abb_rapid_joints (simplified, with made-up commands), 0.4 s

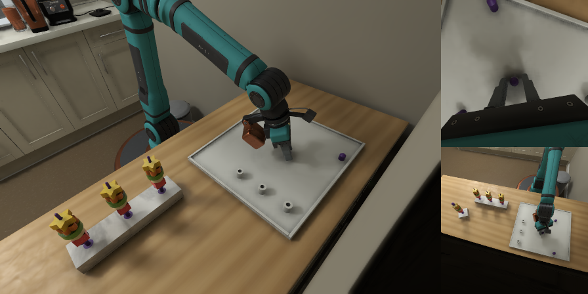R joints -9 2 111 13 50 142, 702 142 27, 27 22 -94, 64 -77 0, 32. Camera 974 -306 540, -58 42 -70, 63 77 -6
MoveAbsJ [-9.1,1.9,111.2,13.1,50.0,142.3], v10, fine, tool0;
g_MoveTo 32.1;

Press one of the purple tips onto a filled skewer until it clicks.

MoveAbsJ [-9.1,1.9,111.3,13.1,49.8,142.2], v10, fine, tool0;
g_MoveTo 0.1;
